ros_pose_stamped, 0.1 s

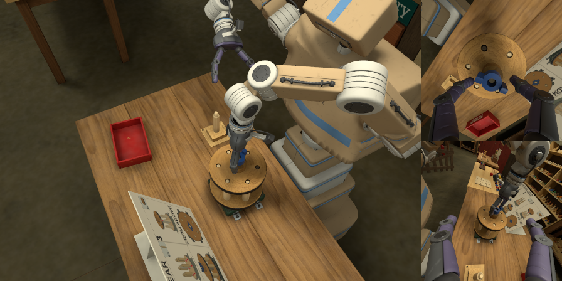R 336 -85 331, 21 90 -38, 95 -9 31, 126, tips 0 -74 146, 0 74 147. L 422 89 208, 0 0 -100, 69 72 0, 66, tips 0 42 146, 0 -41 146. Base. Camera 719 543 1044, -25 -53 -81, -89 45 -2
right_pose: {position: {x: 0.3363, y: -0.0848, z: 0.3309}, orientation: {x: -0.553, y: -0.621, z: -0.488, w: 0.265}}
right_gripper: {position: 0.1261}
right_thumb: {thumb_x: 0.0000, thumb_y: -0.0744, thumb_z: 0.1461}
right_index: {index_x: 0.0000, index_y: 0.0736, index_z: 0.1467}
left_pose: {position: {x: 0.4225, y: 0.0892, z: 0.2077}, orientation: {x: -0.374, y: -0.927, z: 0.000, w: 0.002}}
left_gripper: {position: 0.0661}
left_thumb: {thumb_x: 0.0000, thumb_y: 0.0418, thumb_z: 0.1460}
left_index: {index_x: 0.0000, index_y: -0.0409, index_z: 0.1464}
base: {forward: 0.0000, left: 0.0000, turn_left: 0.000}

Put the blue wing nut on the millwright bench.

right_pose: {position: {x: 0.3363, y: -0.0847, z: 0.3309}, orientation: {x: -0.553, y: -0.621, z: -0.488, w: 0.264}}
left_pose: {position: {x: 0.4226, y: 0.0888, z: 0.2081}, orientation: {x: -0.587, y: -0.809, z: -0.001, w: 0.003}}
left_gripper: {position: 0.0665}
left_thumb: {thumb_x: 0.0000, thumb_y: 0.0428, thumb_z: 0.1458}
left_index: {index_x: 0.0000, index_y: -0.0412, index_z: 0.1464}
